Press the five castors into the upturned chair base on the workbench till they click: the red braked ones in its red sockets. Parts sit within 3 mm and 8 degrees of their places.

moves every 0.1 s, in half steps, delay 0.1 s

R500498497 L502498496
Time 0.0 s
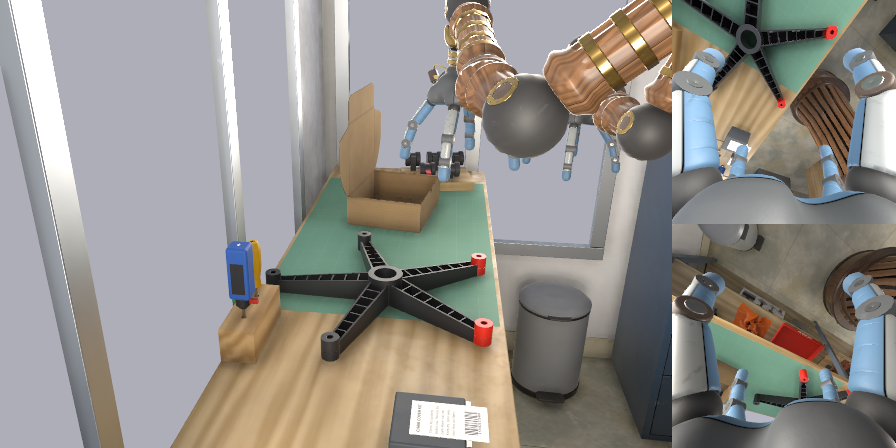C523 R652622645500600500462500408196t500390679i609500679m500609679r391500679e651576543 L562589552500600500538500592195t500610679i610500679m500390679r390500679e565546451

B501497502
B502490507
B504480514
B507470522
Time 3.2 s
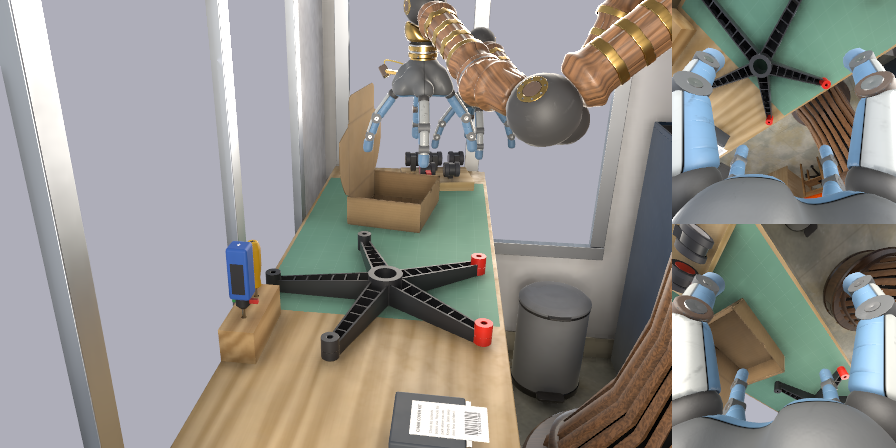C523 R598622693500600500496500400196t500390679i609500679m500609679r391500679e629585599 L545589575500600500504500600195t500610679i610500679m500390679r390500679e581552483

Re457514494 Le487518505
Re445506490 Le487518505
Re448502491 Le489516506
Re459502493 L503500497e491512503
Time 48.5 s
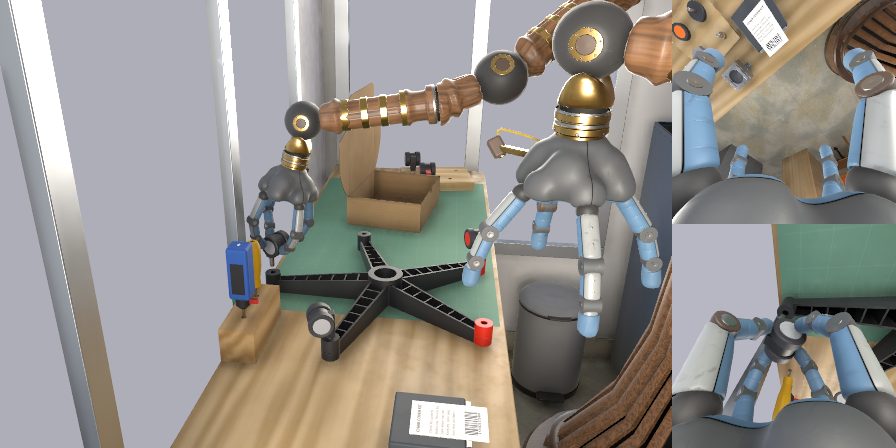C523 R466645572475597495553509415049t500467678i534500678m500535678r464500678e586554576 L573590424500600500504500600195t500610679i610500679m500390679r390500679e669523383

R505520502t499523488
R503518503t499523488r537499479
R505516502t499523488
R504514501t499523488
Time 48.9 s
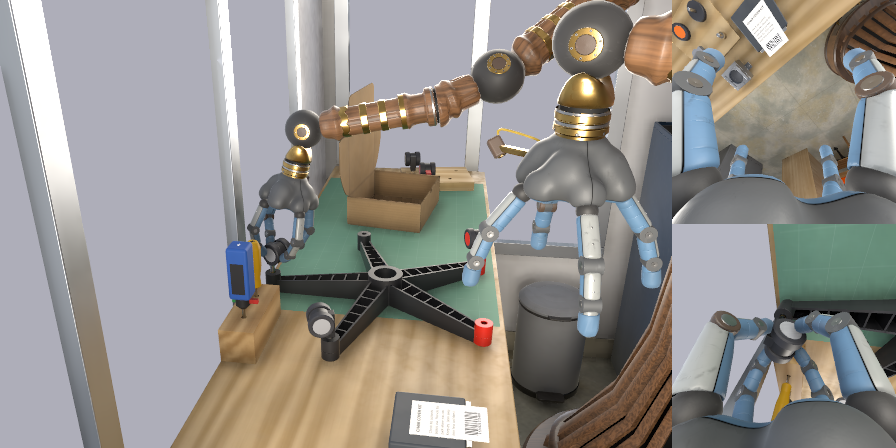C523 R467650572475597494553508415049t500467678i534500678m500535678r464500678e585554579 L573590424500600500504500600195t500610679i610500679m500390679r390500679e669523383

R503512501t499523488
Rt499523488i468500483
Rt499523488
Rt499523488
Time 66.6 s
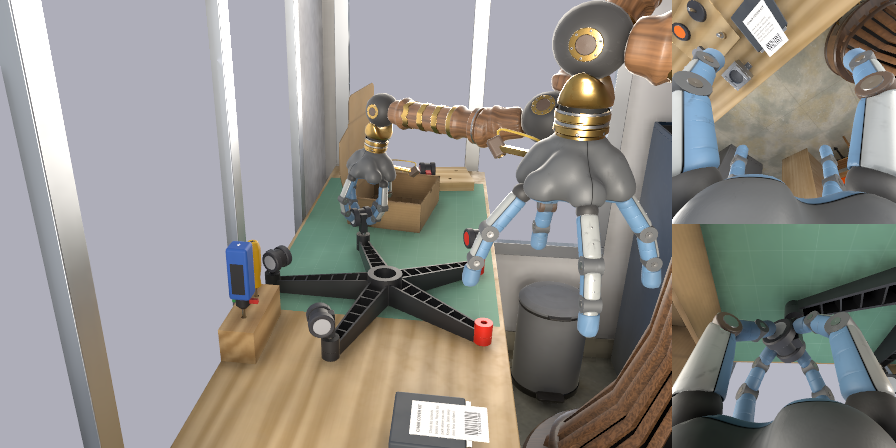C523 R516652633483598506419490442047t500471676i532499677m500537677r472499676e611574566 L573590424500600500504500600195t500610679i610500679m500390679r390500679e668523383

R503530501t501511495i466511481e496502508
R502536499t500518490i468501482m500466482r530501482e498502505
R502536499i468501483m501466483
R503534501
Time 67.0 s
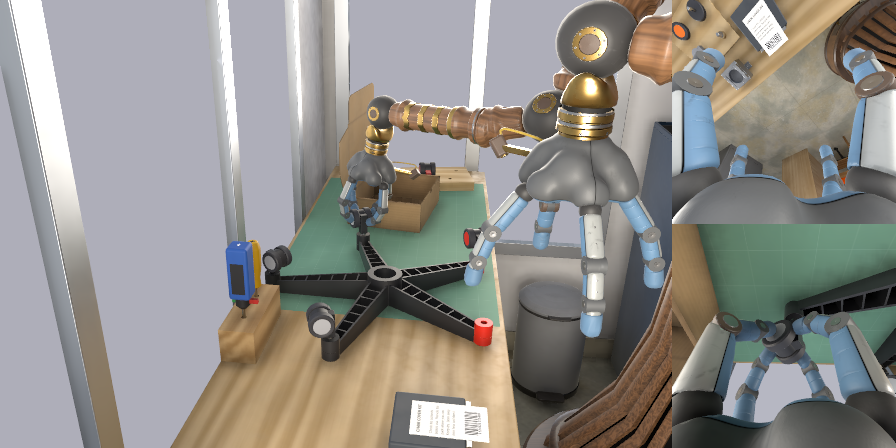C523 R516653633482598506419489442046t500471676i531498676m499537677r471499676e610573566 L573589424500600500504500600195t500610679i610500679m500390679r390500679e668523383

R503520501r530501483
R503506503
R503498503
R503492503
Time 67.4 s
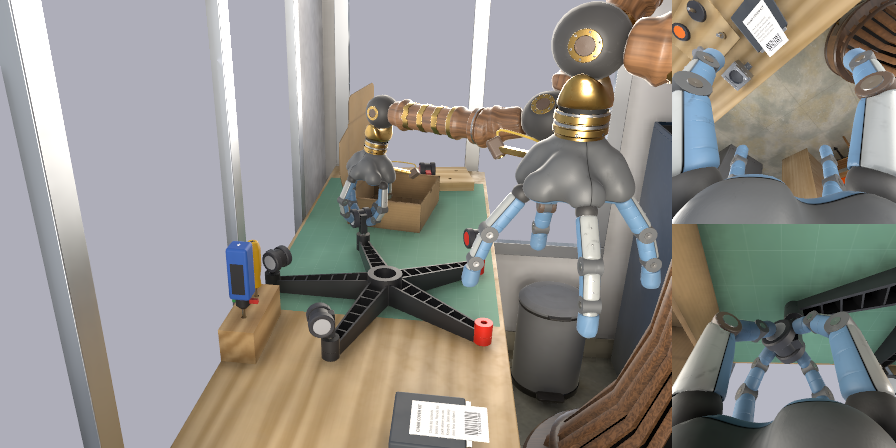C523 R516653633483598505419489442046t500471676i532498677m499537677r472498676e610573566 L572590424500600500504500600195t500610679i610500679m500390679r390500679e668523383

R503490503
hold
hold
R503492503
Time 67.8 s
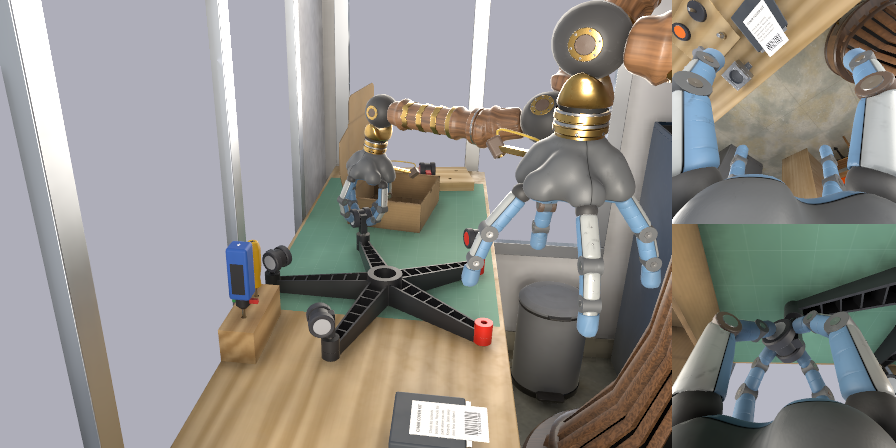C523 R516652633483598505419490442046t500471676i532498677m500537677r472498676e611574566 L573589424500600500504500600195t500610679i610500679m500390679r390500679e669523383

R503494503t500514493i474502487m500474488r522501488
R503496503t500505498i491501497m500491497r508500497
R503500503t500499500i501500500m500501500r499500500
Rt500499500i501500500m500501500r499500500
R503496503t500498500i501500500m500501500r498500500
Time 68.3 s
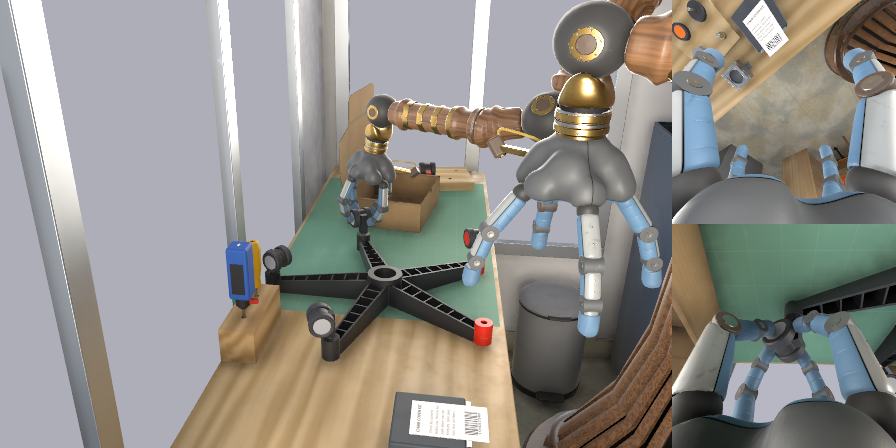C523 R517652633483598506419489442051t500469677i534498678m499539678r470498677e611574566 L573589424500600500504500600195t500610679i610500679m500390679r390500679e669522383

R503474503t500498499i502500499m500501499r498500499e491490493
R506450506t500493500i506500499m500505499r492501500e489484487
R527440527500498500500t500489501i512501500m500510500r487501501e497492492
R550446550t500489502i510502501m501510501r487501502e503506503
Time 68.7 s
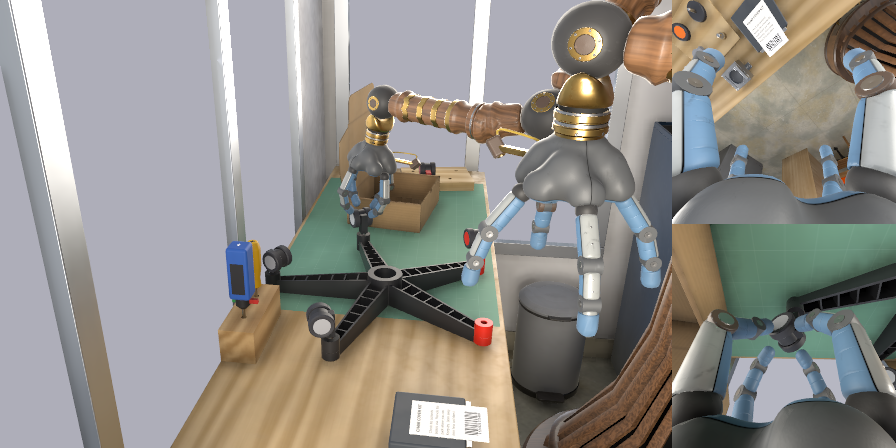C523 R519644635483598506420490441062t500462677i540498677m499544677r464499677e610572564 L572590424500600500504500600195t500610679i610500679m500390679r390500679e668522383

R564470571498494501500t500492502m501505501r491501502e505516519
R565492585497492499500i502501501m500499501e504522535
R562502595499492498500t500498501m500496501r497501501e500522547
R554502596500490500500m500497500e495520551
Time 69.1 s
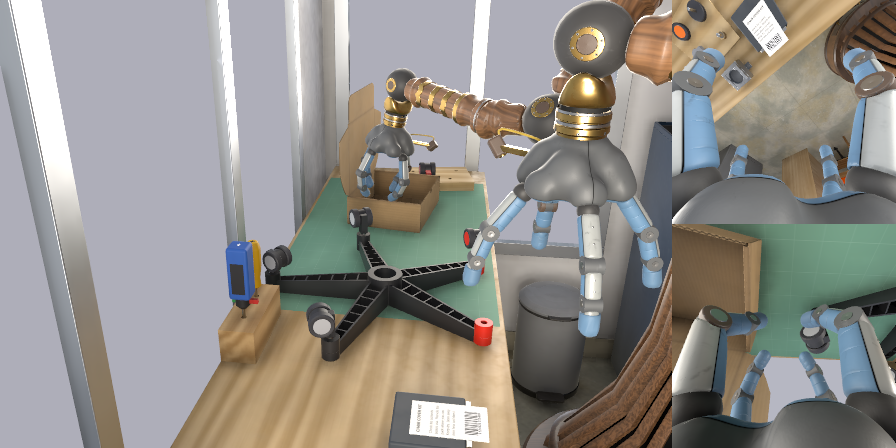C523 R532640652483598505423489437074t500455679i546500679m500548679r455500679e611576571 L573589424500600500504500600195t500610679i610500679m500390679r390500679e668522383

R550500597500490500500t500499500e490518555
R548498598500492500500e487516560
R549498599500492500500e486512562
R547500600500490500500e483508566
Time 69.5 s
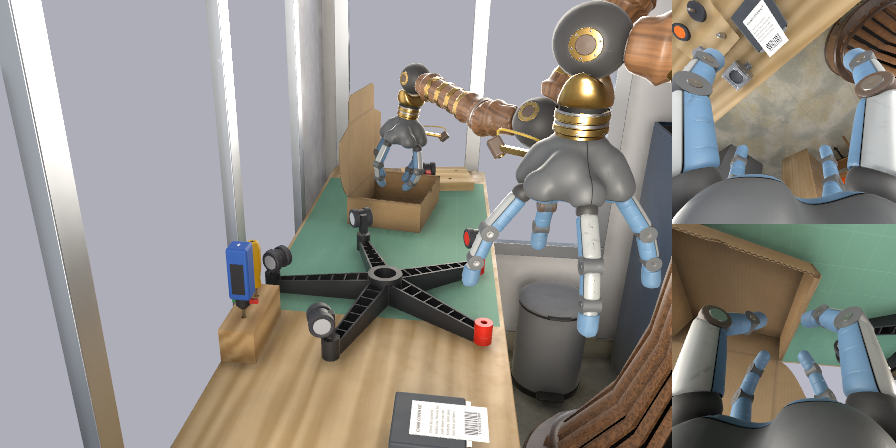C523 R542640673483598503427489432073t500454679i546500679m500546679r454500679e609580584 L573590424500600500504500600195t500610679i610500679m500390679r390500679e669523383

R545500601502490499500e484506567
R545500601502492499500e485504569
R543498601501492502500e483502572
R543498601501492502500e485498576
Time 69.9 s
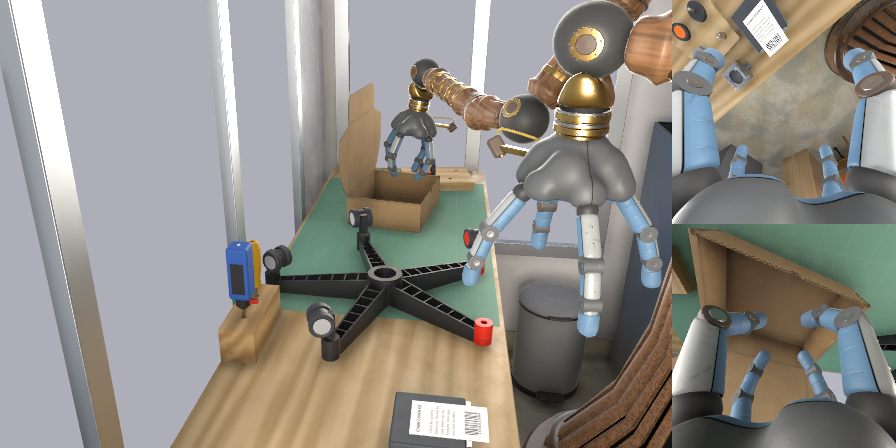C523 R551640695483598502433490427073t500454679i546500679m500546679r454500679e605581600 L573590424500600500504500600195t500610679i610500679m500390679r390500679e669523383

R544500599500492500500e485494578
R542500600502492499500e485492578
R543500601503492501500e488490579
R543498601503492501500e489486582
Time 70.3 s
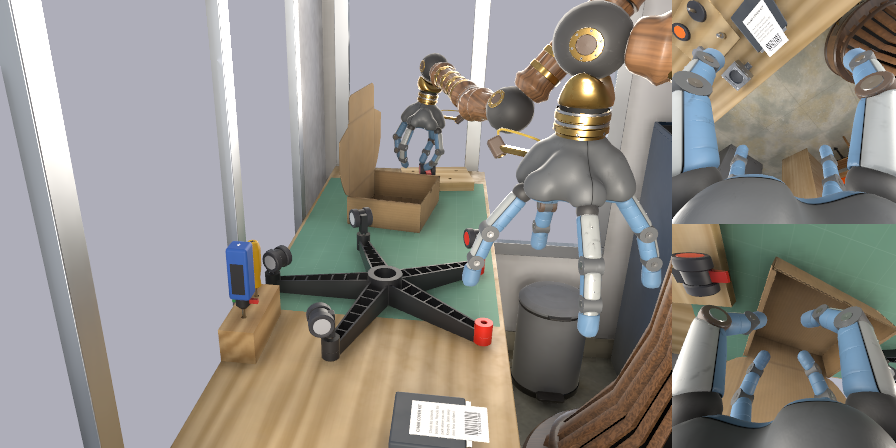C523 R560640717483599501438490422073t500454679i546500679m500546679r454500679e602579618 L573590424500600500504500600195t500610679i610500679m500390679r390500679e669523383

R545498601503492501500e492482584
R542500598503492501500e494480585
R537500586503492501500e498480577
R533502573503494501500
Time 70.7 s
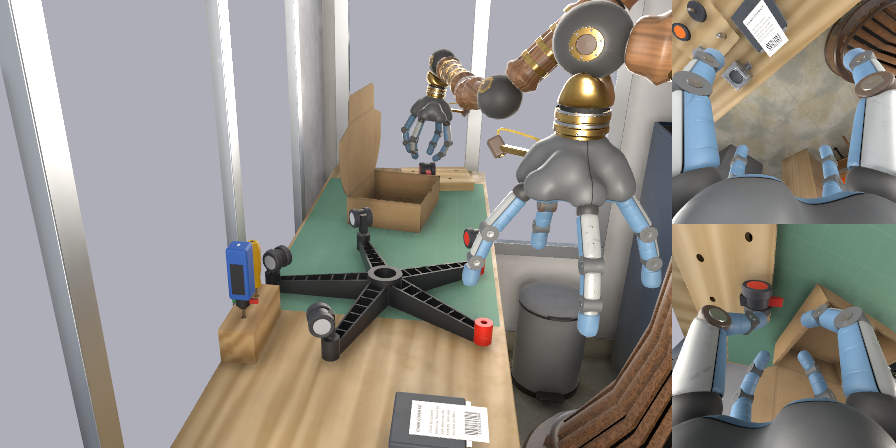C523 R569640738483599500443490418073t500454679i546500679m500546679r454500679e601575636 L573589424500600500504500600195t500610679i610500679m500390679r390500679e669523383

R524506555503496501500
R515510537502496499500
R507508519
R503504508
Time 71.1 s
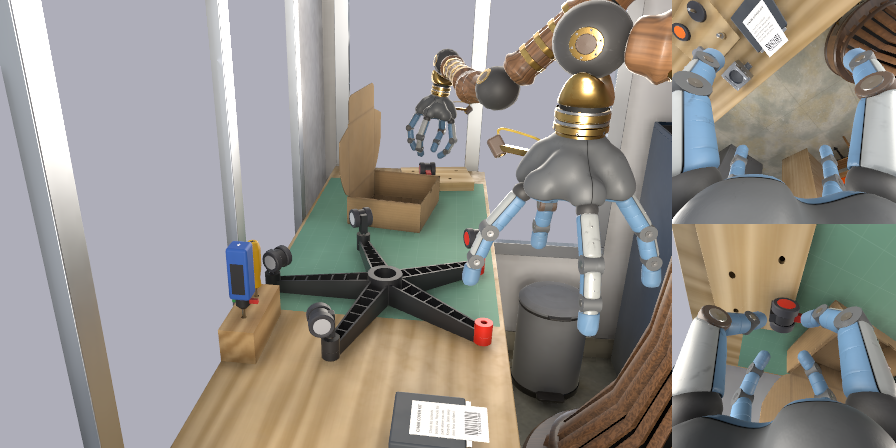C523 R573641747483599500446490417073t500454679i546500679m500546679r454500679e602573645 L573589425500600500504500600195t500610679i610500679m500390679r390500679e669523383

R503502501
hold
hold
hold
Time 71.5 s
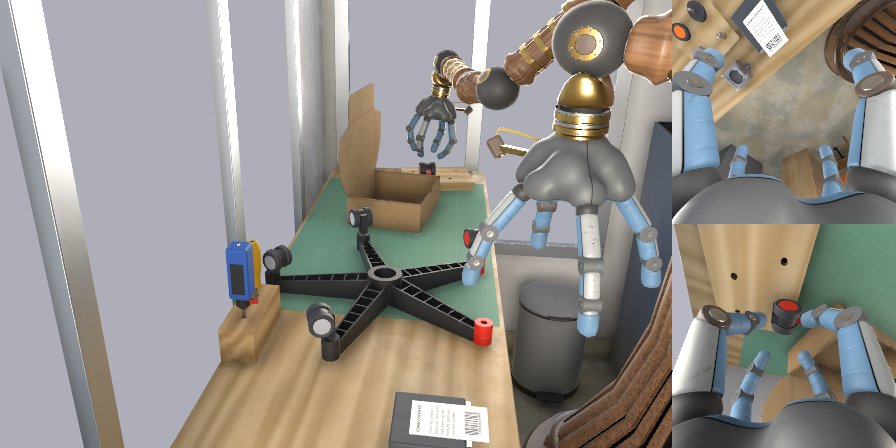C523 R573642747483599500445491417073t500454679i546500679m500546679r454500679e602573644 L573589424500600500504500600195t500610679i610500679m500390679r390500679e669523383

hold
hold
R502502499
hold
R502500499
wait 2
R502516499
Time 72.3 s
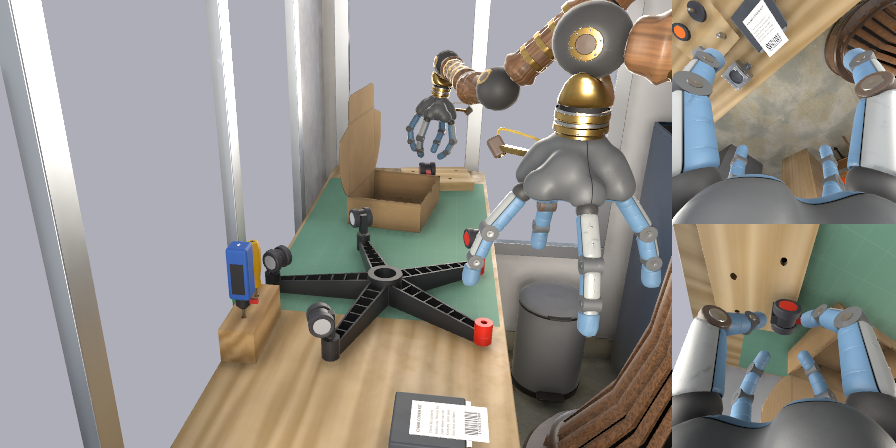C523 R573642747483599500445491417073t500454679i546500679m500546679r454500679e602573644 L573589424500600500504500600195t500610679i610500679m500390679r390500679e669523383

R502532499
R502540499e505504502
R503540501e505502502
R502538499e507504502
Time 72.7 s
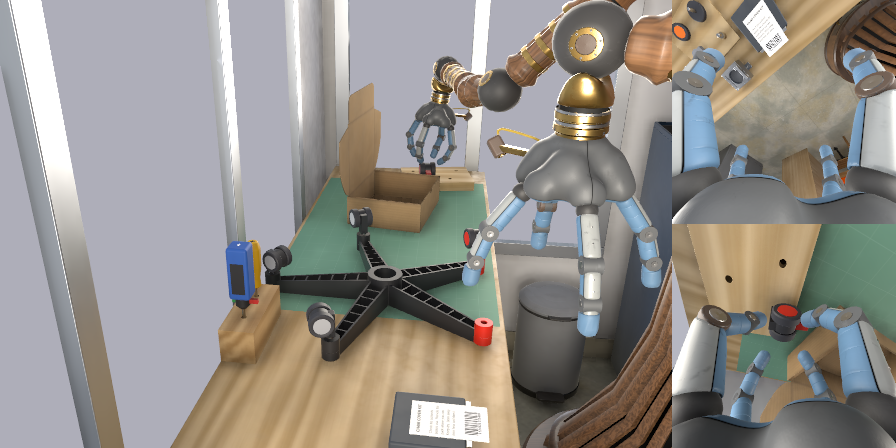C523 R573649746483599500445490417073t500454679i546500679m500546679r454500679e604574645 L573589424500600500504500600195t500610679i610500679m500390679r390500679e669523383

R504536501e508506504
R503526501501502502500
R502516499
R502506499500500500500
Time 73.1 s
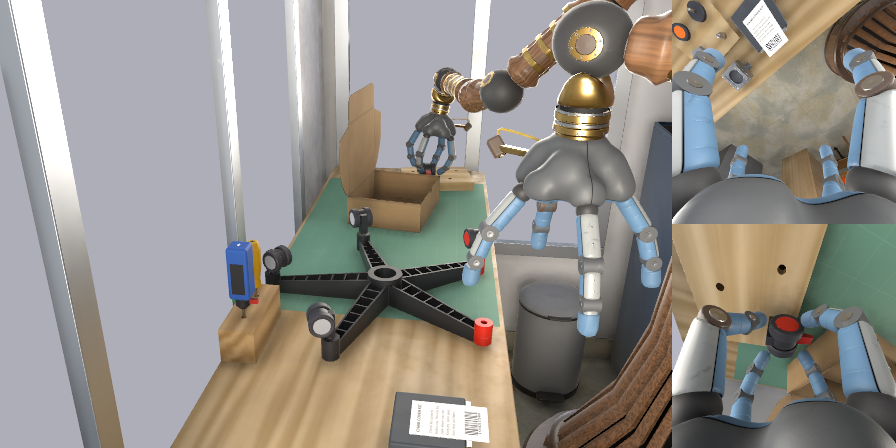C523 R573656747482598500445490417073t500454679i546500679m500546679r454500679e605575645 L573589424500600500504500600195t500610679i610500679m500390679r390500679e669523383

R500502500
hold
hold
R503500501t500503500i497500500m500498500r503500500
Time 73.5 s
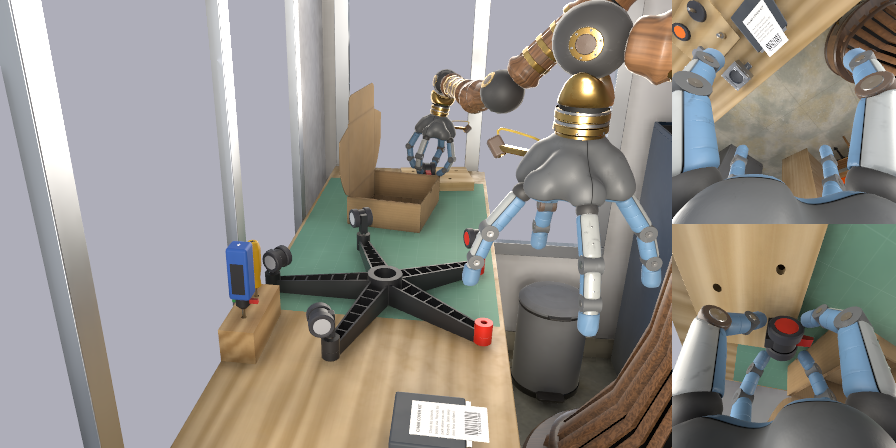C523 R573657746483599500445490417073t500454679i546500679m500546679r454500679e605575645 L573589424500600500504500600195t500610679i610500679m500390679r390500679e669523383

R503502501t500505500i495500500m500496500r505500500
Ri495500500m500496500
Rt500505500i495500500m500496500r505500500
Rt500505500i495500500m500496500r505500500
Rt500505500i495500500m500496500r505500500
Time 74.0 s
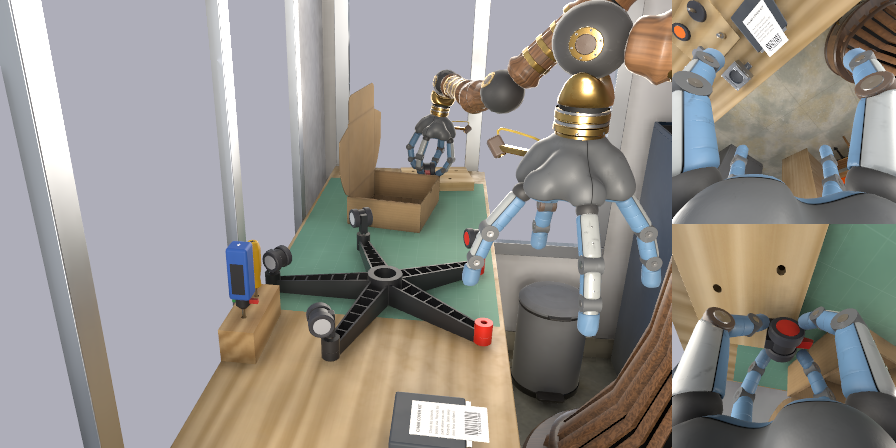C523 R573657746483599500445490417063t500460679i541500679m500542679r459500679e605575645 L573589424500600500504500600195t500610679i610500679m500390679r390500679e669523383

Rt500505500i495500500m500496500r505500500
Rt500499500i498500500m500496500r500500499
Ri500500499m500495500r500500499
Rm500495500
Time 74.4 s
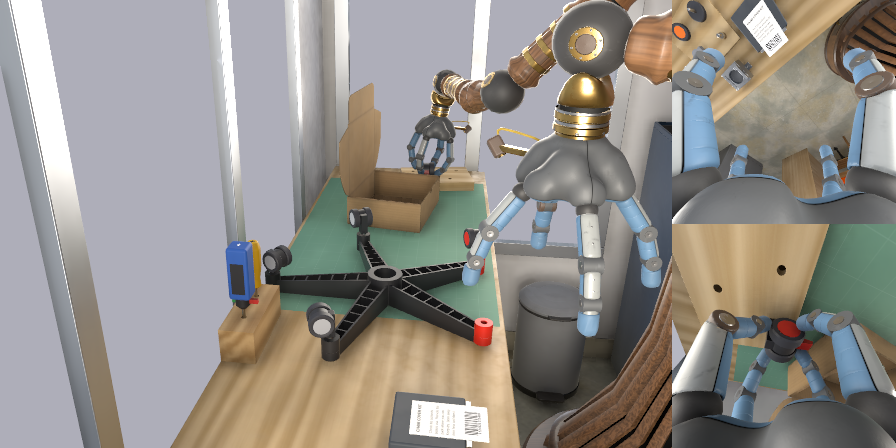C523 R573657747483598500445490417057t500462679i538500680m500538679r460500679e605575645 L573589424500600500504500600195t500610679i610500679m500390679r390500679e669523383

R502498499m500495500
R502488499t500506498i491501497m500493497r507500498
R503474501t500516493i478501491m500480490r521500491
R503450501t500525488i466501483m501469482r532500484
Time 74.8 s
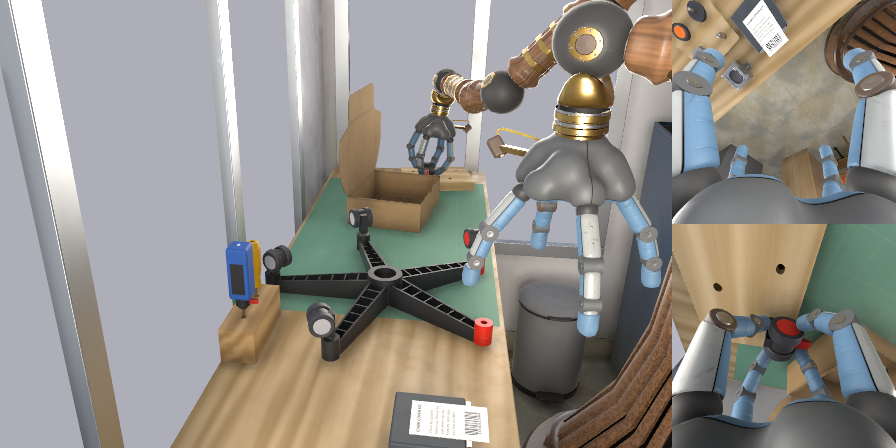C523 R573654746483598500445490417053t500462679i537500678m499535678r463500678e605575645 L573589424500600500504500600195t500610679i610500679m500390679r390500679e669523383

R501428497t500525487i465500481m502466480r533500482e480486490
R501410478t500524488m502467481r532500483e476490475
R502406453m503468482r531500484e482500456
R503432420e494516430
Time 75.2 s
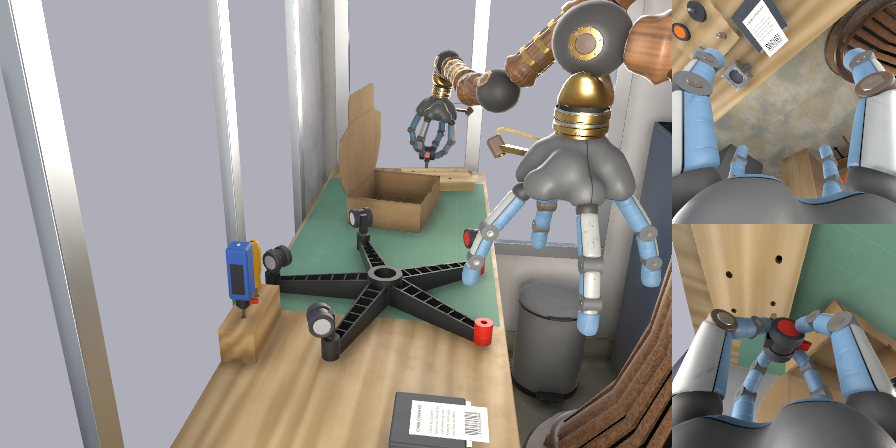C523 R573637741482598501445491417050t500464678i535500678m498534678r465500677e601574639 L573589425500600500504500600195t500610679i610500679m500390679r390500679e669523383

R503464395e508528410
R501484385e521536405
R502494387e531536408
R503500390e535532413
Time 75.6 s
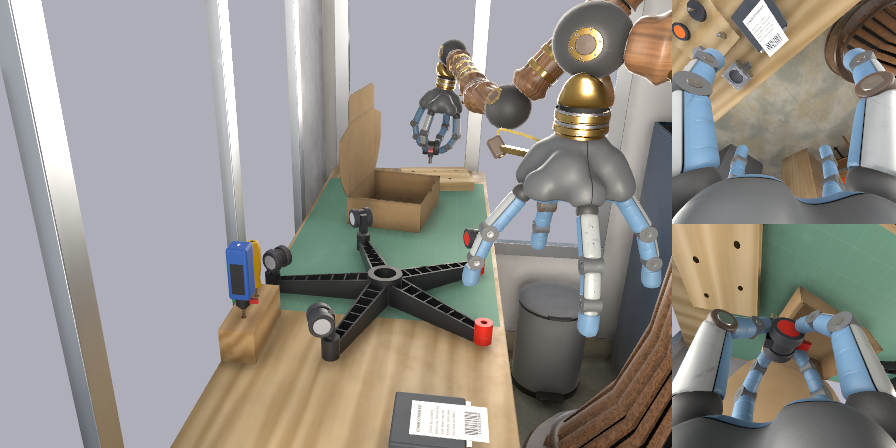C523 R573631718482598501445491417050t500464678i535500678m498534678r465500677e606582617 L573590424500600500504500600195t500610679i610500679m500390679r390500679e669523383

R504500394495500498500e537526419
R502500399i466499481m504468482e550530431
R502500406e554528438
R504500409e548520438
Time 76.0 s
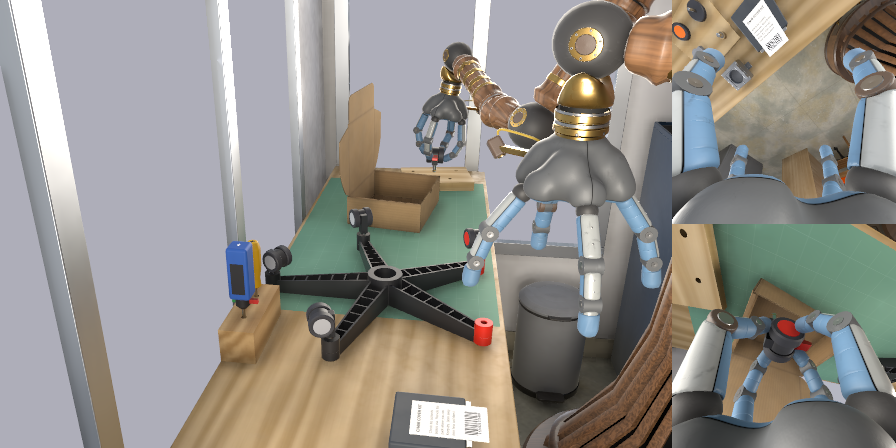C523 R573631696483599501444491417050t500464678i535500678m498534678r465500677e617589601 L573590424500600500504500600195t500610679i610500679m500390679r390500679e668523383

R501498408e522500426
R501498408e488474407
R500498404e466450389
R501498397m505468482e486454390
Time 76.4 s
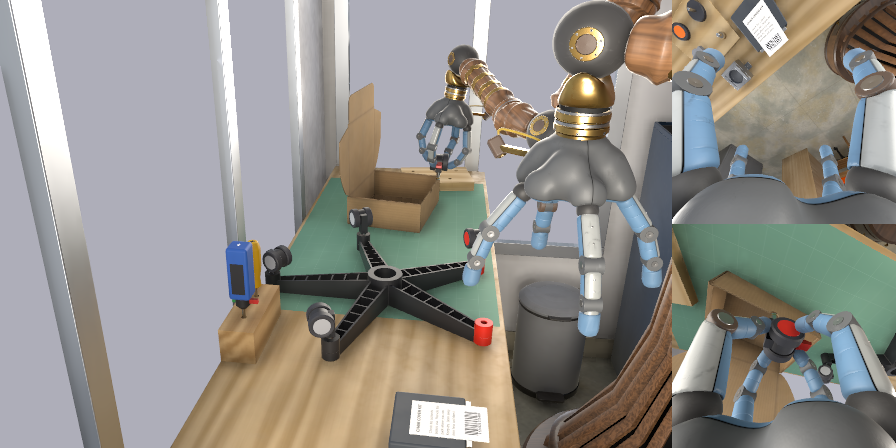C523 R573630676482598500445490417050t500464678i535500678m498534678r465500677e618585580 L573590424500600500504500600195t500610679i610500679m500390679r390500679e668523383

R503498390497498497500e518468398
R504498386e537472402
R503498384e543468402
R502498382e548464402
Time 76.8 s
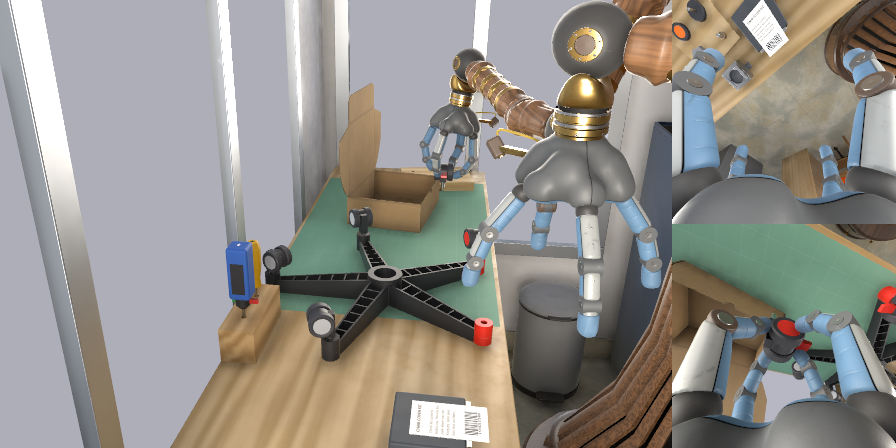C523 R573630651483598499445490417050t500464678i535500678m499534678r465501677e625578557 L573589424500600500504500600195t500610679i610500679m500390679r390500679e668523383

R502496380497500497500e553460406
R502496380e557456409
R502496382e559452415
R503496384e563450420
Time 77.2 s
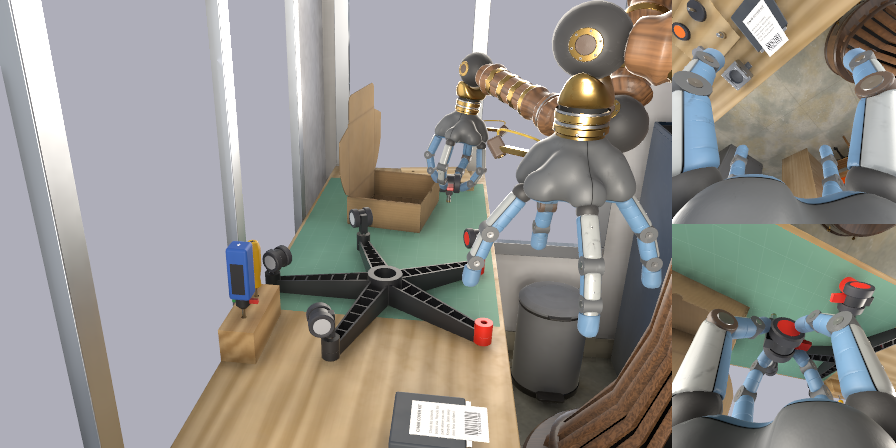C523 R573629624484599499445490417050t500464678i535500678m499534678r465501677e638569537 L573590424500600500504500600195t500610679i610500679m500390679r390500679e668523383

R500496383e565448428
R502496382i465499481m506468483r530500485e567448433
R502496382497500499500e568448440
R501496385e566448448
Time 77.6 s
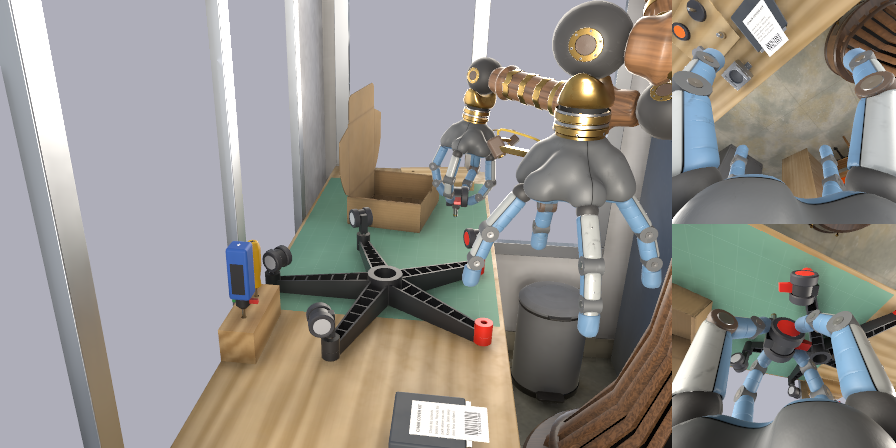C523 R573628598484599498445489417050t500464678i535499678m499534678r465501677e653557522 L573590424500600500504500600195t500610679i610500679m500390679r390500679e668523383

R501496385e564446454
R502496382e562446459
R502494382e560450466
R500494383497500499500e556454471
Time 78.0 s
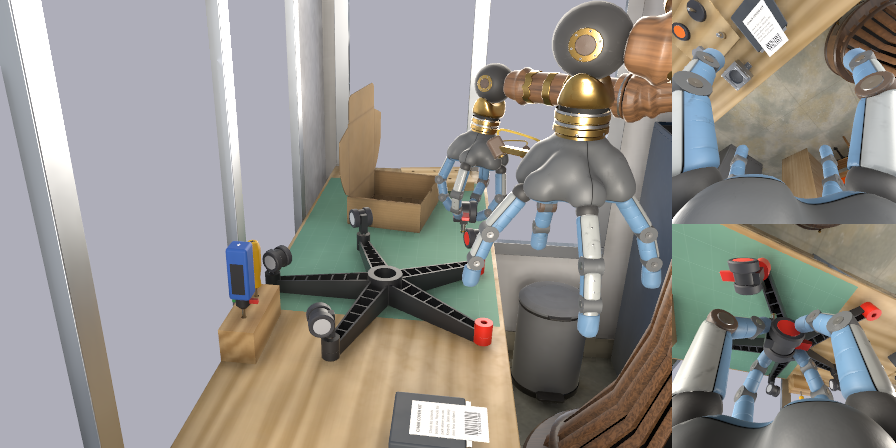C523 R573628572484599498445489417050t500464678i535499678m499534678r465501677e667546513 L573590424500600500504500600195t500610679i610500679m500390679r390500679e668523383

R501494385e549456476
R503496384e546458479
R502494382498498501500e542458481
R502494382e537462485
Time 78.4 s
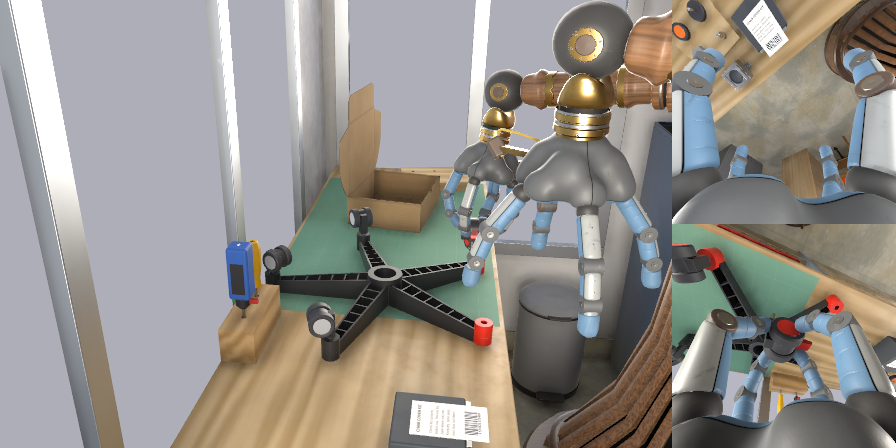C523 R573627546485599497445489417050t500464678i535499678m499534678r465501677e677537509 L573590424500600500504500600195t500610679i610500679m500390679r390500679e668523383

R503496384e528466488
R501502385e520472491
R503514395498500501500e511484496
R503536420e503502501
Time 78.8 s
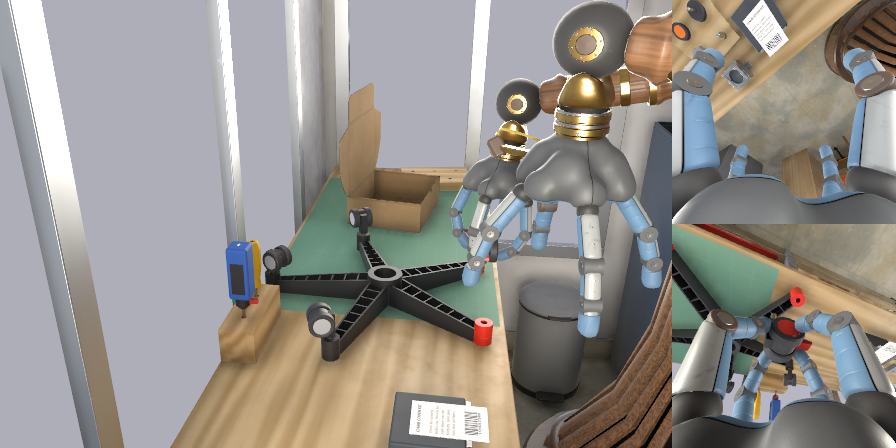C523 R573628521485599497445489417050t500464678i535499678m499534678r465501677e682531507 L573590424500600500504500600195t500610679i610500679m500390679r390500679e668522383

R503552450i465500480m506468483r530499485
R501556478
R502550495
R503538503
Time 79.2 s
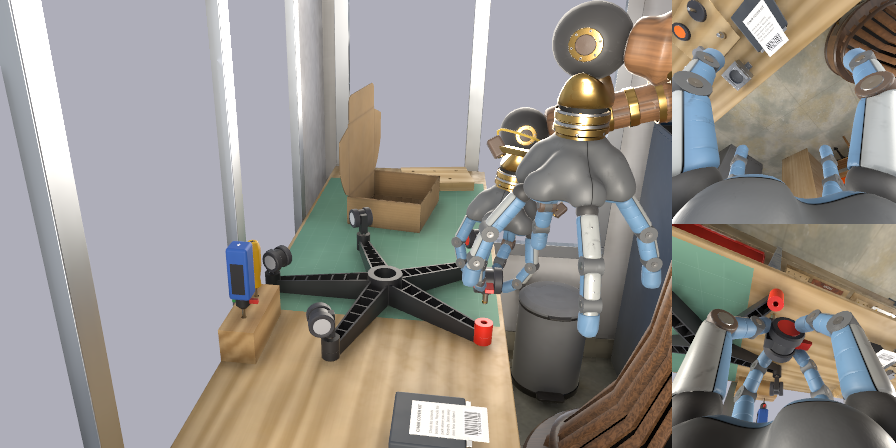C523 R573640513485599497445489417050t500464678i536499678m500534678r465501677e682536509 L572590424500600500504500600195t500610679i610500679m500390679r390500679e668523383

R503524501
R501514504
R501506504
hold
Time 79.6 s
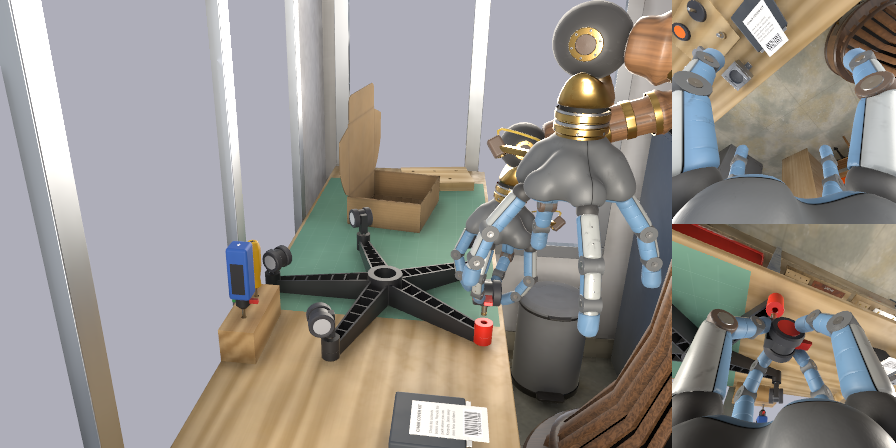C523 R573644513485599496445488417050t500464678i536499678m500534678r465501677e681539510 L573590424500600500504500600195t500610679i610500679m500390679r390500679e668523383

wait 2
Ri464501480m507468483
hold
R503496503
hold
Ri464501479r529498486
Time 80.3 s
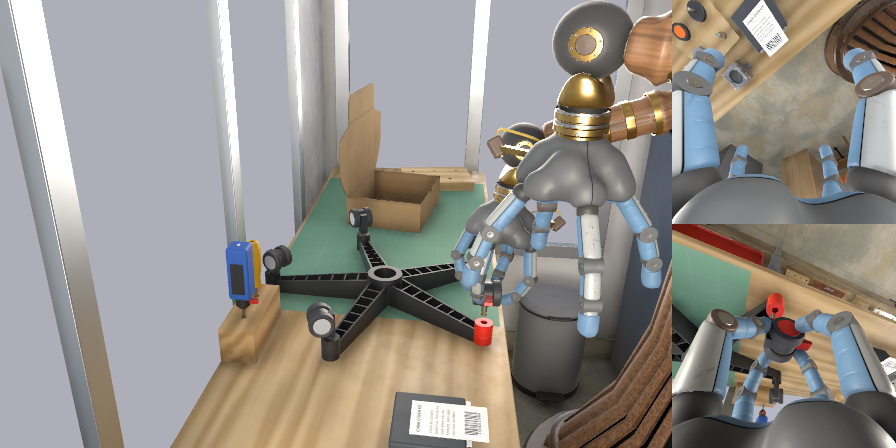C523 R573644514485599496445488417050t500464678i535500678m500534678r465501677e681539510 L573590424500600500504500600195t500610679i610500679m500390679r390500679e668523383

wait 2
R504506501
R506512500497500499500
R504512501
R503510501
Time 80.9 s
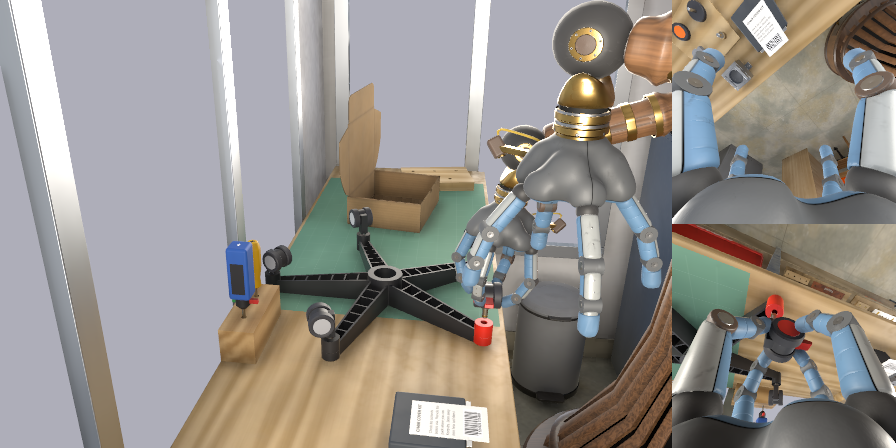C523 R573646513485599495445488418050t500464678i535500678m500534678r465501677e681540510 L573590424500600500504500600195t500610679i610500679m500390679r390500679e668523383

R503510501e494500500
R503510501
R501514502
R501518504
